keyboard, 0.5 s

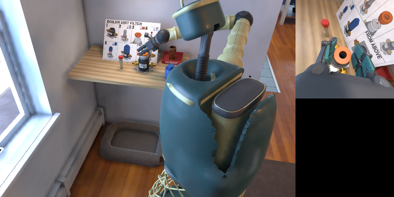R -28 833 1656, -55 67 50, 66 -2 75, 53. Base. Camera 987, 0 60 80, 100 0 0

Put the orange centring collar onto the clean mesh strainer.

> f1 w1 k1 j1 z26
